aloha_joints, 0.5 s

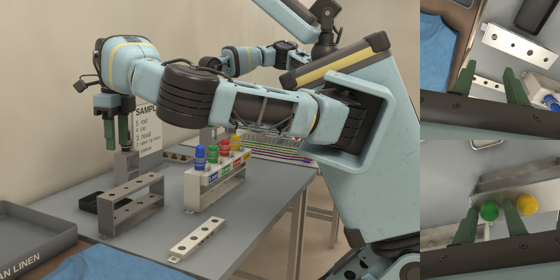R joints 142 46 -116 97 -73 81 -126, 529 -278 182, -1 1 -100, -15 -99 -1, 41. L joints 131 47 -91 86 99 -100 40, 556 307 246, 0 0 -100, 1 -100 0, 44. Torso joints 405. Base. Camera 42 1107 501, 32 -91 -26, -94 -33 2
[2.289, 0.822, -1.596, 1.498, 1.730, -1.743, 0.697, 0.40, 2.478, 0.811, -2.031, 1.690, -1.279, 1.410, -2.202, 0.37, 0.405, 0.000, 0.000, 0.000]

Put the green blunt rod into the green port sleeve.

[2.289, 0.822, -1.596, 1.498, 1.730, -1.743, 0.697, 0.40, 2.478, 0.811, -2.030, 1.689, -1.278, 1.411, -2.203, 0.18, 0.405, 0.000, 0.000, 0.000]
